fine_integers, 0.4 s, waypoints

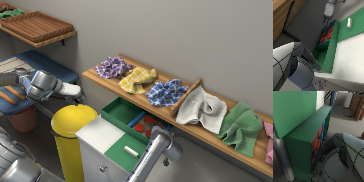R 749 -377 816, 86 13 -50, -14 99 2, 30, tips 15 28 134, 26 74 136, 7 74 136, -11 44 71. L 518 20 888, 33 5 -94, -69 69 -20, 14, tips 15 -29 134, 16 -72 136, 7 -47 80, -11 -43 71. Base. Camera 57 -743 1637, 62 51 -60, 68 -73 7
74873,-37722,81564,-1333,20928,1028,2980,1482,2790,13425,2564,7397,13575,716,7382,13562,-1086,4370,7055,51818,2024,88825,-11091,25878,-1219,1372,1510,-2950,13412,1624,-7210,13562,665,-4674,8007,-1092,-4316,7143,0,0,0

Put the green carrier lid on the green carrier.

73028,-37447,83403,-1332,20929,1028,5023,1306,1626,13425,2565,8542,13576,717,8516,13564,-1086,4367,7145,51816,2034,88824,-11093,25877,-1230,1422,1458,-2945,13409,1682,-7182,13557,620,-4716,7962,-1091,-4315,7152,0,0,0
